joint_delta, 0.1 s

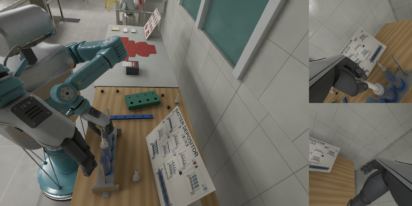R joints 120 31 -50 73 66 -114 32, 553 -250 543, 0 0 -100, 100 0 0, 96, tips 15 -12 123, 21 106 124, 4 106 125. L joints 123 -1 -98 101 79 -99 119, 449 -39 278, 2 5 -100, -94 -35 -3, 6, tips 15 -35 124, 24 -54 125, 7 -57 126. Torso joints 262. Base. Camera 750 -346 856, -23 69 -69, 91 41 11

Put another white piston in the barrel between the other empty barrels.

R501500500499500500500500 L480490500485489485488494t499492498i499501500m499506497 B500500500
